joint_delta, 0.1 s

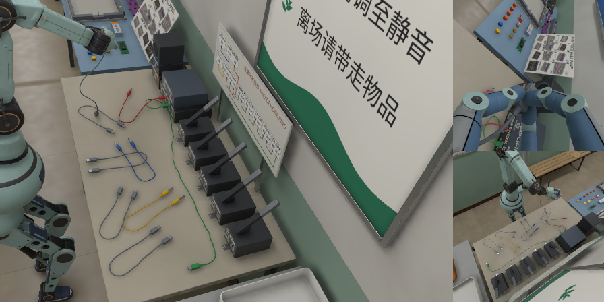R joints -14 -7 125 -101 -49 125, 374 286 376, 25 84 -48, 90 -2 43, 6, tips 0 -13 146, 4 2 142, -14 9 146. Torso joints 258. Base. Camera 128 -1348 1358, 34 64 -69, 93 -36 13

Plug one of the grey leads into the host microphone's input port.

R517508576636564383494t499515492i496497498m515483488 B500500500
